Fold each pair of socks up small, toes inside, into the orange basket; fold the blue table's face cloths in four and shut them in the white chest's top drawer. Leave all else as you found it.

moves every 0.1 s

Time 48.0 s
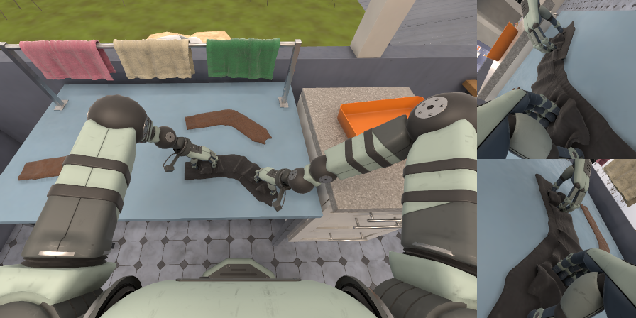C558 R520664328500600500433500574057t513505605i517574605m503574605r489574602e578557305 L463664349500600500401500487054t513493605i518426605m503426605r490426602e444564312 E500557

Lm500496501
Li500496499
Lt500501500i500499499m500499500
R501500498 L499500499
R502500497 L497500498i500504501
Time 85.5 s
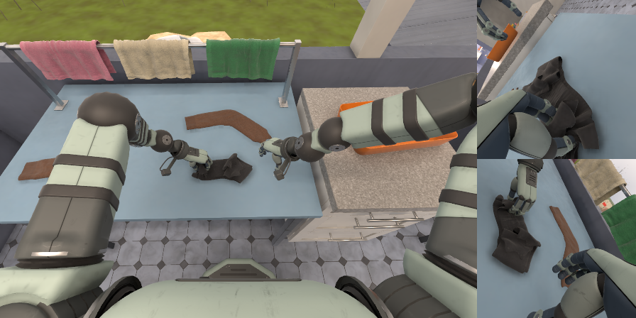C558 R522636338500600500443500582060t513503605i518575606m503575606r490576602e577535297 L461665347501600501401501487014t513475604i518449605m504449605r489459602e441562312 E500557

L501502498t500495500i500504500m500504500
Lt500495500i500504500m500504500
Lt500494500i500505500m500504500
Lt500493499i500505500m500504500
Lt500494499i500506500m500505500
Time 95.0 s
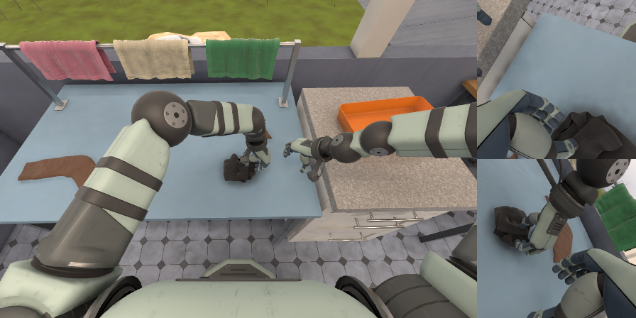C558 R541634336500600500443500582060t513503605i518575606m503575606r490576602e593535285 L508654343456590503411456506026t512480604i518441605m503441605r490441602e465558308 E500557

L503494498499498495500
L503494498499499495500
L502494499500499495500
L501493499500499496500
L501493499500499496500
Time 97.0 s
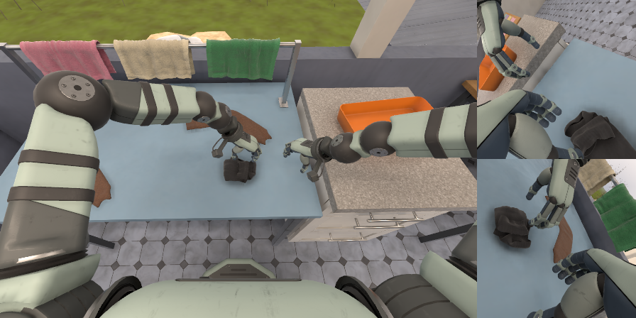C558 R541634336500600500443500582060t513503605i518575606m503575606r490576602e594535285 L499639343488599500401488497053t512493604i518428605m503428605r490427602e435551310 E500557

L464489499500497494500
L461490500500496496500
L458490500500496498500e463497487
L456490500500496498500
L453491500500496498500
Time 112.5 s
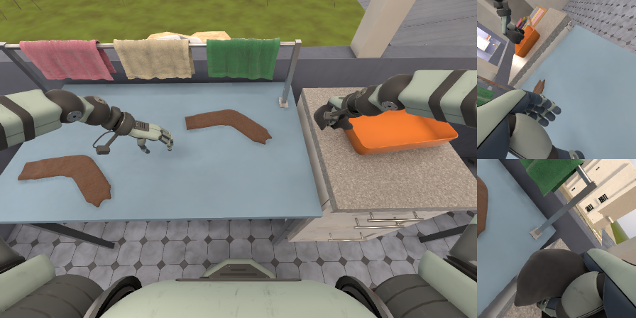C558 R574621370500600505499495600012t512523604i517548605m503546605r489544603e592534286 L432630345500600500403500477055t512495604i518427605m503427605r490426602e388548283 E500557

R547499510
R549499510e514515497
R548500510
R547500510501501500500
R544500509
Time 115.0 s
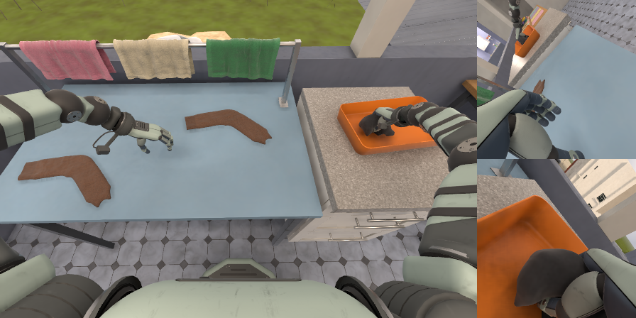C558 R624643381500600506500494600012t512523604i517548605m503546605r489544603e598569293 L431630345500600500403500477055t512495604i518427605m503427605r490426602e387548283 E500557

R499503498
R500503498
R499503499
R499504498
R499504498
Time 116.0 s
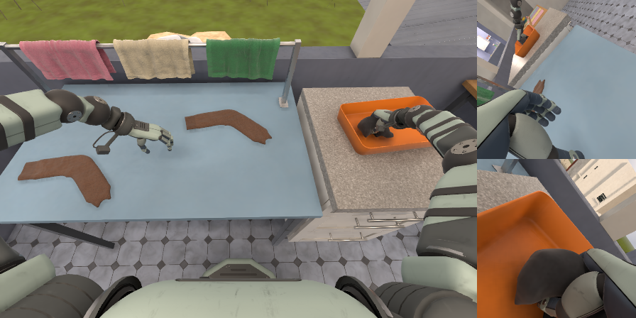C558 R624646381500600506500494600012t512523604i517548605m503546605r489544603e598571294 L431630345500600500403500477055t512495604i518427605m503427605r490426602e387548283 E500557

hold
hold
hold
hold
hold
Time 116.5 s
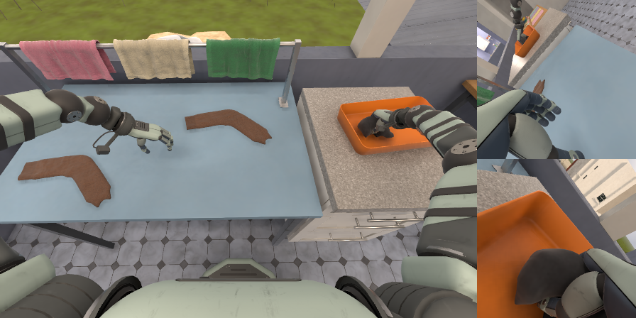C558 R624646381500600506500494600012t512523604i517548605m503546605r489544603e598571294 L432630345500600500403500477055t512495604i518427605m503427605r490426602e387548283 E500557

hold
Rm500497499
Rt501504500i500502500m500507501r499508502
Rt498480501i501529500m499533501r498535501
Rt502458494i500549493m500551494r499553493
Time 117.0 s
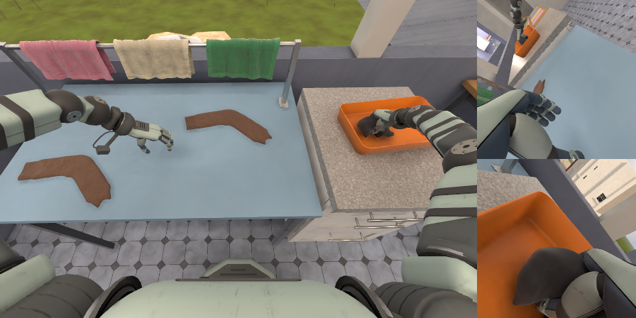C558 R624645381500600506500494600039t512514605i518565607m503567607r487565606e598571294 L432630345500600500403500477055t512495604i518427605m503427605r490426602e387548283 E500557

Rt501455490i500547489m500541493r501546490
Rt500466487r503526490
Rt498483490i500511494m500511494r502510494
Rt500496497r501504497
Rt501502501
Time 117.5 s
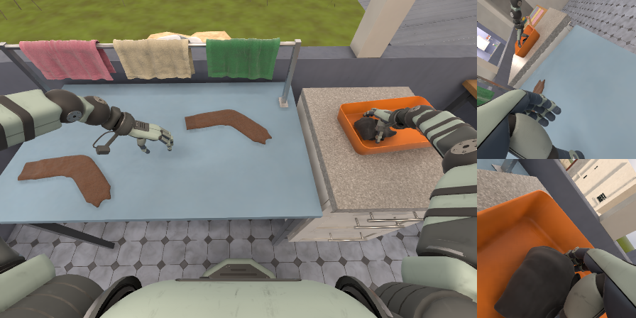C558 R624646381500600506500494600081t512473594i518603596m503602597r489603594e598571293 L431630345500600500403500477055t512495604i518427605m503427605r490426602e387548283 E500557

Rt501503502
Rr500501500
Ri500499500
hold
hold
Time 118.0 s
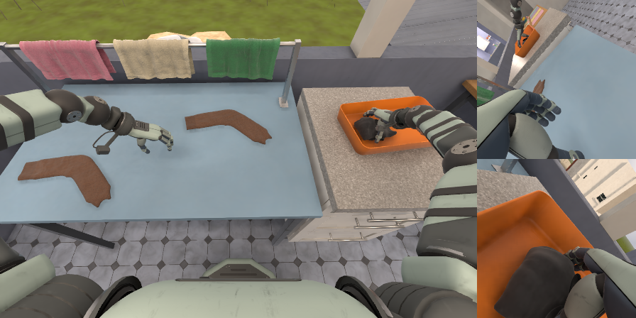C558 R624646381500600506500494600081t513476595i518602596m503603597r489604594e598571293 L431630345500600500403500477055t512495604i518427605m503427605r490426602e387548283 E500557

hold
hold
hold
hold
hold
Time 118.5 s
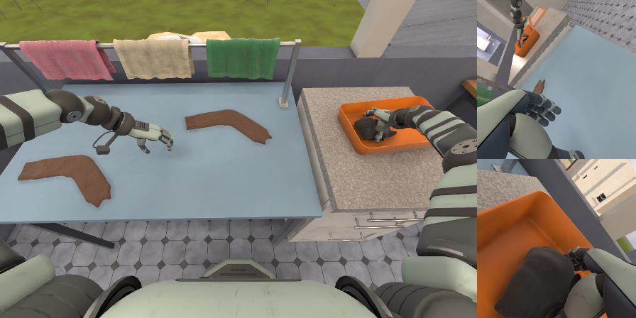C558 R624646381500600506500494600081t513476595i518602596m503603597r489604594e598571293 L431630345500600500403500477055t512495604i518427605m503427605r490426602e387548283 E500557

hold
hold
hold
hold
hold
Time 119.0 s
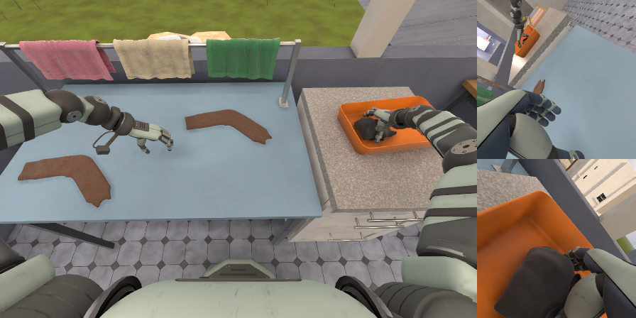C558 R624646381500600506500494600081t513476595i518602596m503603597r489604594e598571293 L431630345500600500403500477055t512495604i518427605m503427605r490426602e387548283 E500557

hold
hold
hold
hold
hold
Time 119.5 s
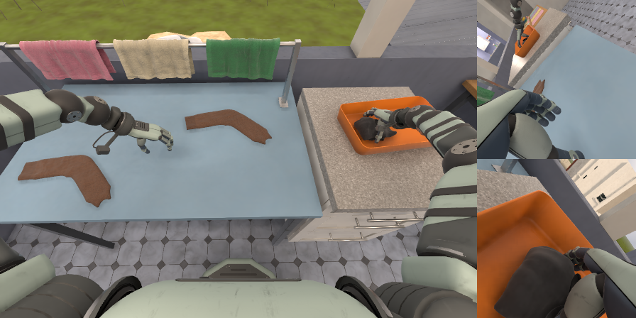C558 R624646381500600506500494600081t513476595i518602596m503603597r489604594e598571293 L431630345500600500403500477055t512495604i518427605m503427605r490426602e387548283 E500557

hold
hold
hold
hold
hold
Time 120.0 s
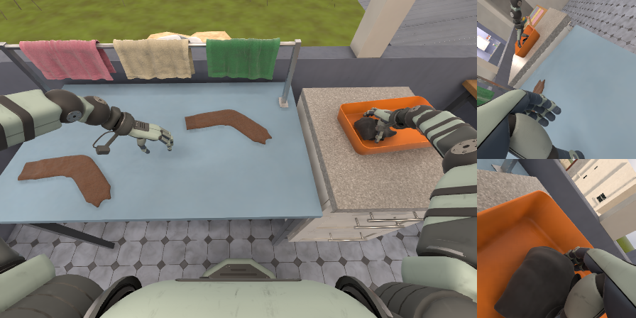C558 R624646381500600506500494600081t513476595i518602596m503603597r489604594e598571293 L431630345500600500403500477055t512495604i518427605m503427605r490426602e387548283 E500557

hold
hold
R498498498
hold
hold
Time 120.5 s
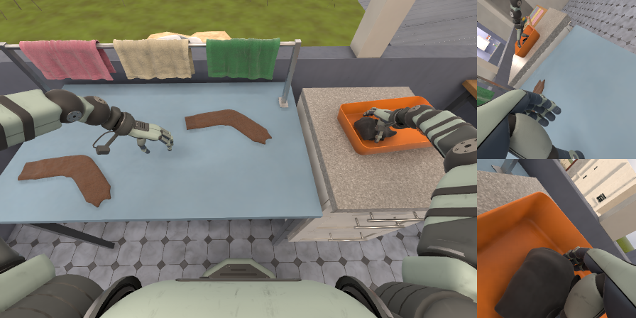C558 R624645381500600506500494600081t513476595i518602596m503603597r489604594e598570293 L431630345500600500403500477055t512495604i518427605m503427605r490426602e387548283 E500557

hold
R499491498
R499482498
R499475498
R499473497
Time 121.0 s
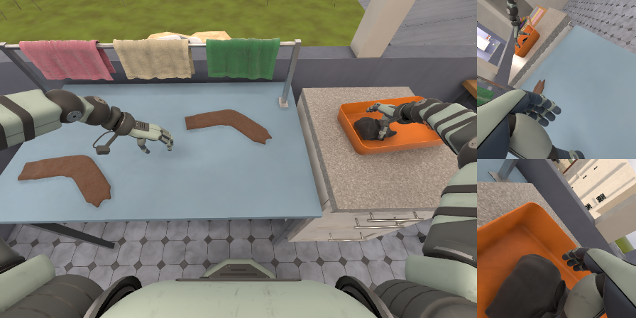C558 R624638381500600506500494600081t513476595i518602596m503603597r489604594e599565292 L431630345500600500403500477055t512495604i518427605m503427605r490426602e387548283 E500557

R500471498500499500500
R500470498500498500500
R499472495499496500500
R498474491498494500500
R498477489498493500500
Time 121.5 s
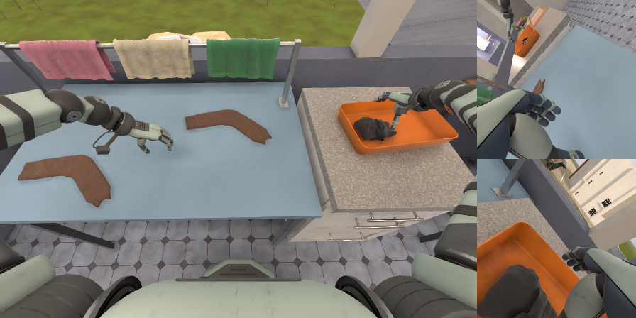C558 R624624378500600505493495600081t513476595i518602596m503603597r489604594e600555289 L431630345500600500403500477055t512495604i518427605m503427605r490426602e387548283 E500557

R498481489498494500500
R498489493
hold
hold
hold
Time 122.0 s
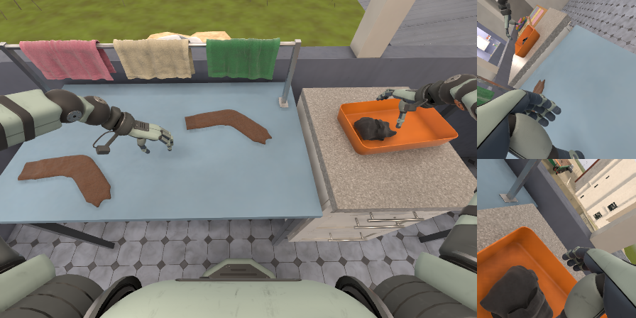C558 R623620376500600503489497599081t513476595i518602596m503603597r489604594e601551287 L431630345500600500403500477055t512495604i518427605m503427605r490426602e387548283 E500557

hold
hold
Rt500501501i500499502m500499501
Rt500505504i500495505m500496503r500498502
Rt500509506i500490507m500491506r500493504
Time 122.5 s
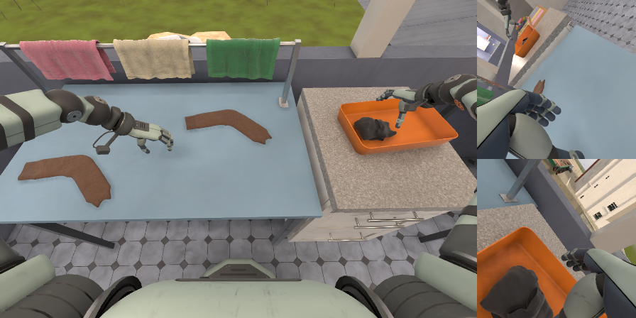C558 R623620376500600503489497599081t513478598i518600599m503601599r489603595e601551287 L431630345500600500403500477055t512495604i518427605m503427605r490426602e387548283 E500557

R500499498t501511507i500488507m500489507r500489507
Rt500509504m500491505r500489506
hold
hold
Rm500499501
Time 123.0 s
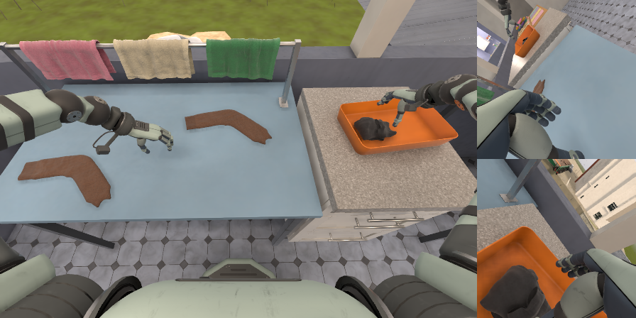C558 R624620376500600503489497599081t513489603i518588605m503590605r490591602e601551287 L431630345500600500403500477055t512495604i518427605m503427605r490426602e387548283 E500557

hold
B502501497
B510506487
R499499499 B522514472
B534521458
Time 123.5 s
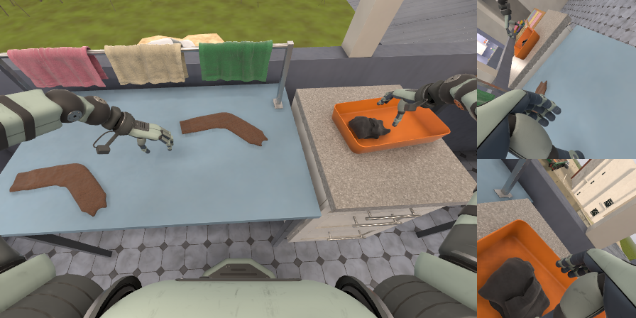C557 R623620377499600504489496599081t513489603i518588605m503590605r490591602e600552290 L431629346500600500403500477055t512495604i518427605m503427605r490426602e387548282 E500557

B541524449
B543525447
B539523451
B531519460
B519511474
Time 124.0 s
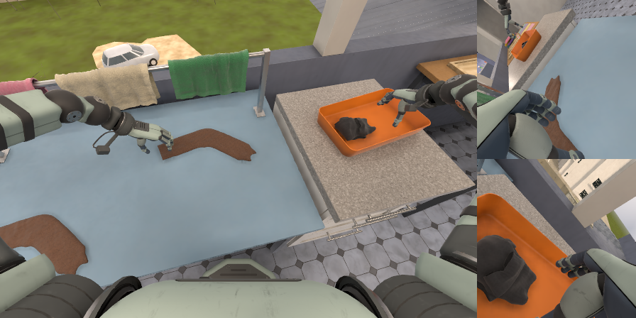C558 R624620375500600503489497599081t513489603i518588605m503590605r490591602e602551285 L432630344500600500403500478055t512495604i518427605m503427605r490426602e388548279 E500557

hold
hold
hold
hold
hold
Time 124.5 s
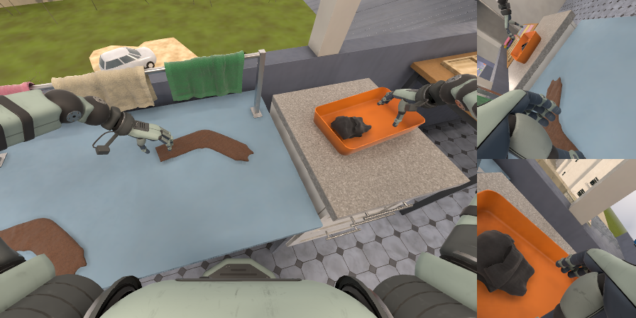C557 R623620377499600503489497599081t513489603i518588605m503590605r490591602e601551288 L431630345500600500403500477055t512495604i518427605m503427605r490426602e387548283 E500557

hold
hold
hold
hold
hold
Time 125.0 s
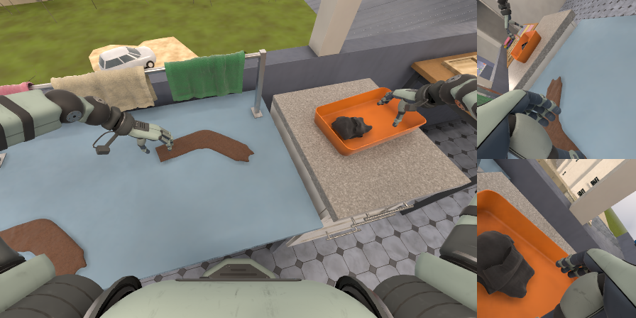C558 R624620376500600503489497599081t513489603i518588605m503590605r490591602e601551287 L431630345500600500403500477055t512495604i518427605m503427605r490426602e387548283 E500557

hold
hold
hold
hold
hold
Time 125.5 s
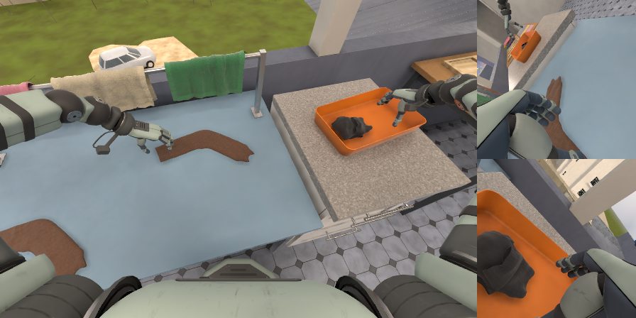C558 R623620376500600503489497599081t513489603i518588605m503590605r490591602e601551287 L431630345500600500403500477055t512495604i518427605m503427605r490426602e387548283 E500557

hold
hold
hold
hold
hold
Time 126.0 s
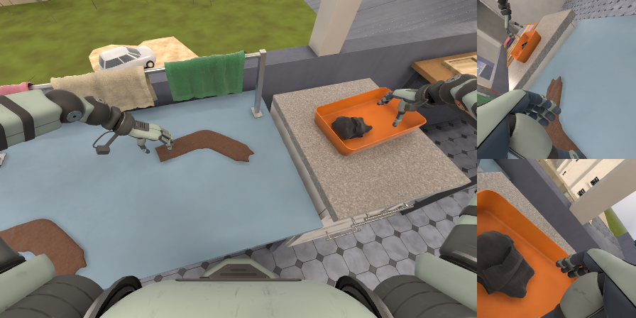C558 R624620376500600503489497599081t513489603i518588605m503590605r490591602e601551287 L431630345500600500403500477055t512495604i518427605m503427605r490426602e387548283 E500557

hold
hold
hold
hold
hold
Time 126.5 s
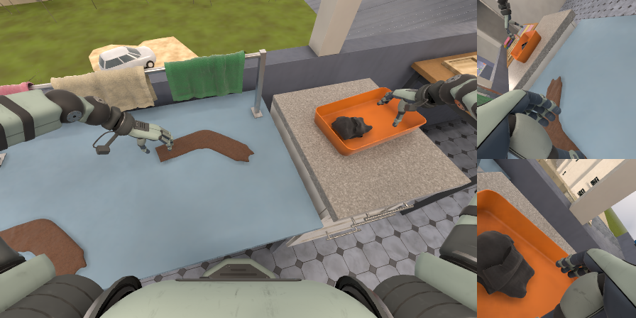C558 R624620376500600503489497599081t513489603i518588605m503590605r490591602e601551287 L431630345500600500403500477055t512495604i518427605m503427605r490426602e387548283 E500557

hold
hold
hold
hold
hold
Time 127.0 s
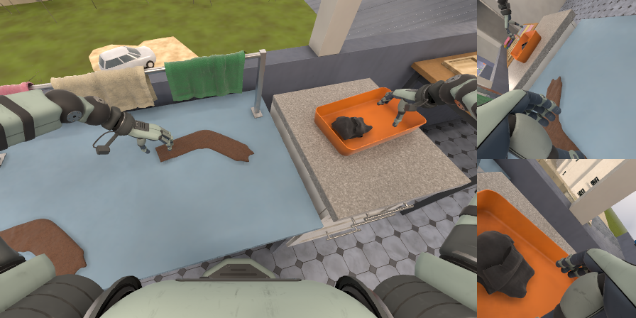C558 R624620376500600503489497599081t513489603i518588605m503590605r490591602e601551287 L431630345500600500403500477055t512495604i518427605m503427605r490426602e387548283 E500557

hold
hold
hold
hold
R488499495500498500500t500509502i500497501m500497500r500496500 L499501501t500497500i500501500r500502500
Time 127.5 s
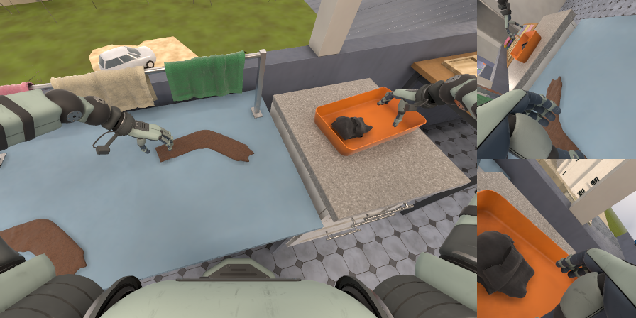C558 R623620376500600503489497599081t513489603i518588605m503590605r490590602e601551287 L431630345500600500403500477055t512495604i518427605m503427605r490426602e387548283 E500557

R478499493500495500500t500512502i500494501m500494500r500493500 L498503504t500498500i500502500m500502500
R472498491500494500500t500514501i500491500m500491500r500490500 L497504506
R469499491500493500500t500511500i500491499m500490500r500490500 L497504506
R466499490500492500500t500504500i500494499m500489500r500489500 L498505506
R465500490499492500500t500503500m500495500r500494500 L497505507
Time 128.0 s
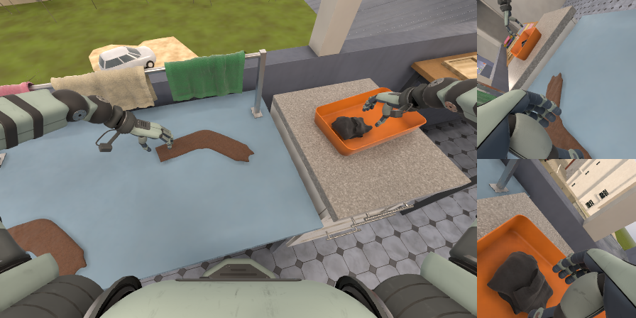C558 R607620372499600503476497597058t513505605i518575605m503576605r490575602e601544284 L430633349500600500403500477052t512493604i518428605m503428605r490428602e389550286 E500557

R463500490499492500500i500497500m500495500r500496500 L497506508
R461500490500491500500t500506500i500498500m501500500 L497506508
R459500490500491500500t500513499i500495500m500498500 L497506508
R458500491499491500500t500499500i500498500m500498500 L497506508
R457500491499490500500t500496500 L497507508
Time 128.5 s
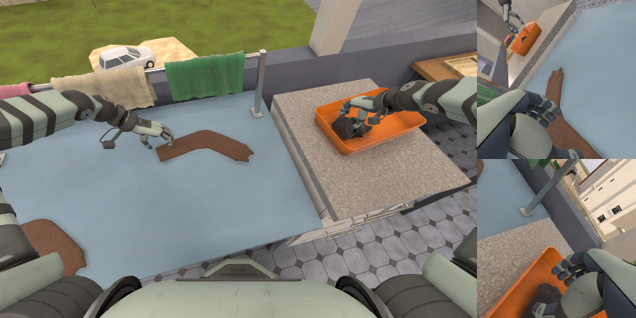C558 R586621368500600501461499592048t513511604i517571605m503573605r490573602e598538283 L429636354500600500403500477052t512493604i518428605m503428605r490428602e392552290 E500557

R456501492500489500500 L497508508
R455502492500489500500e490497508 L497508508
R455502493500490500500e489498509 L498508508
R454502494499489500500 L498508507
R454502495499489500500 L498509506
